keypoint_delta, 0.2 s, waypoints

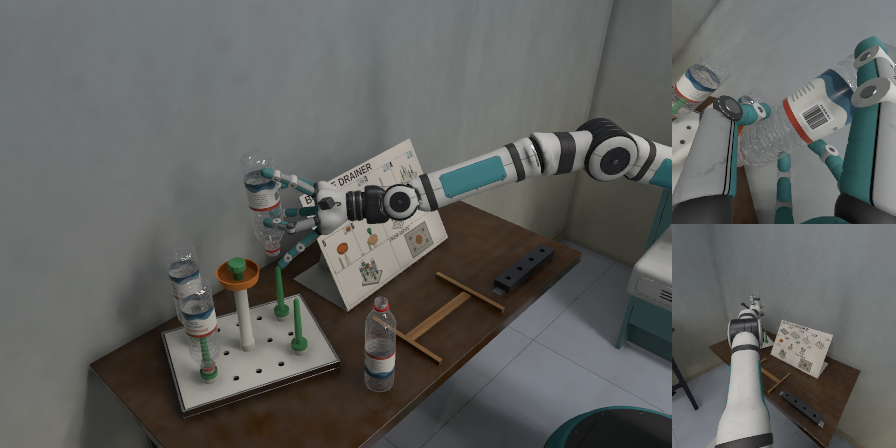R -139 648 1047, -100 8 3, 3 0 100, 61, tips 0 -38 146, 105 -34 135, 23 31 146, -23 31 147, -105 -34 136. Base. Camera 997, -1 54 84, 100 2 0

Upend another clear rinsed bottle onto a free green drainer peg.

R504554550500490514499490486t500502499i500500500m500499500r500497499l497499497 B500500500
